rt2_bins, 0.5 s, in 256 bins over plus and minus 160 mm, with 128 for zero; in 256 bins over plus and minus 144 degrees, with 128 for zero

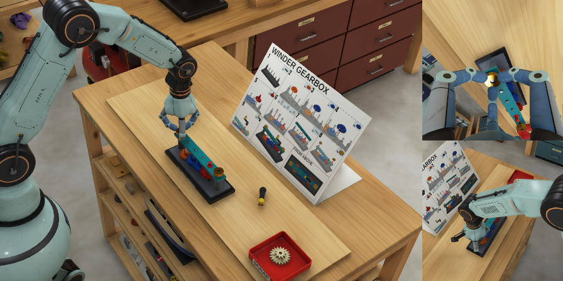R 463 -72 97, -1 0 -100, 44 -90 -1, 22, tips 0 -19 132, 16 8 132, -17 9 132. Base. Camera -289 -1022 1222, 49 53 -69, 75 -66 2

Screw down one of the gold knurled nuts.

0 128 127 128 128 128 71 243 128 128 128 128 128 128 128 128 128 128 128 128
